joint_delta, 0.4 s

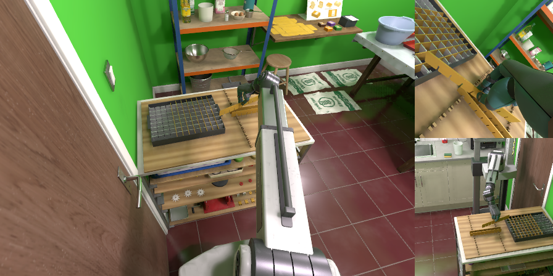R joints 18 90 177 27 -59 -47, 784 -151 1003, 6 0 -100, 93 35 5, 0, tips 15 41 122, 23 53 121, 7 53 123, -8 29 65, -17 31 57. Torso joints 698. Base. Head -10 50. Camera 30 157 1673, 63 -11 -77, -17 -99 0

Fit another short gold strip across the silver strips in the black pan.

R441499508556440376501t502515494i499494498m499492496r500500499l501500501 B500500500
